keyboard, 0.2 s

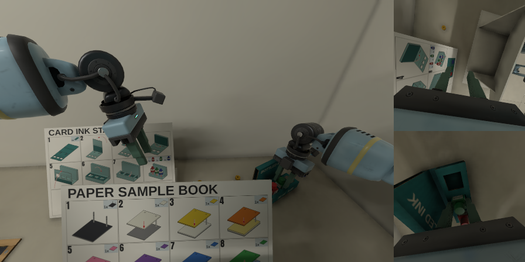R 326 453 390, -16 98 -9, 48 0 -88, 29. L -138 247 302, 21 98 1, 5 1 -100, 38. Base. Head -3 30. Camera 503, 0 51 86, 100 0 0

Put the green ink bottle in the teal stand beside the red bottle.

R> z19
